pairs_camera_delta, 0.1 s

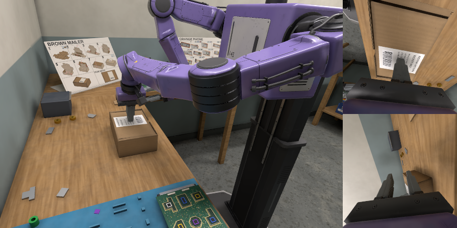R -118 -83 904, -96 27 -10, 18 85 49, 36. L -155 12 768, -14 78 61, -92 11 -36, 0. Base. Camera 455, 6 -89 -45

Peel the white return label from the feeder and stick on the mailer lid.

R: position x=-10 y=-17 z=+23 rotation rx=-0.1 ry=+1.9 rz=+1.0 grip=+3 | L: position x=+1 y=+6 z=+3 rotation rx=+0.1 ry=+0.1 rz=-0.1 | base forward=+0 left=+0 turn_left=+0.0
